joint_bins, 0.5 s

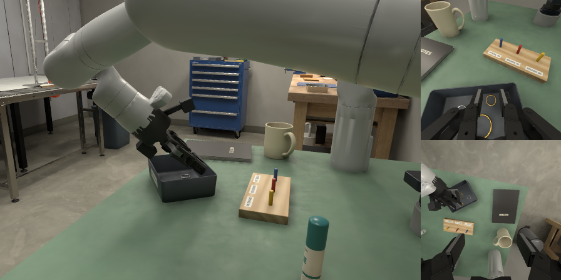R joints -46 31 -82 87 30 88 145, 451 -304 338, 0 0 -100, 0 -100 0, 85. L joints 26 81 -27 28 -12 101 123, 457 -118 65, -69 -26 -68, -35 94 0, 30. Camera 372 518 301, 8 -96 -28, -100 -9 3

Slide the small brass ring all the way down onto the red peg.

128 128 128 128 128 128 128 255 128 136 129 132 130 118 134 89
